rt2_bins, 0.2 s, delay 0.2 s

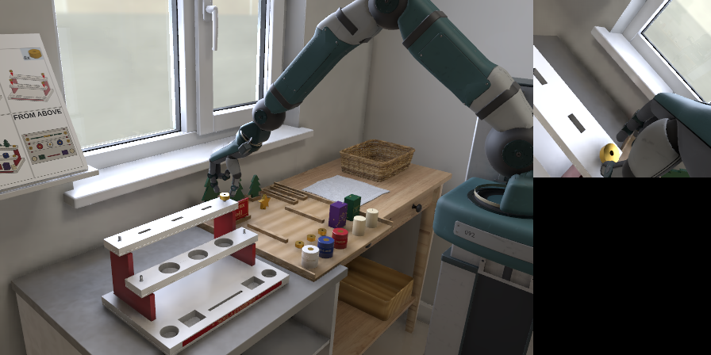R 197 -609 998, 0 0 -100, 19 -98 0, 18, tips 15 24 124, 15 70 125, 6 43 72. Base. Camera 935 196 1439, -70 -63 -35, -68 73 3

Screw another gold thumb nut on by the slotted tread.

0 128 129 129 128 128 128 204 128 126 128 128 129 128 128 128 128 128 128 128
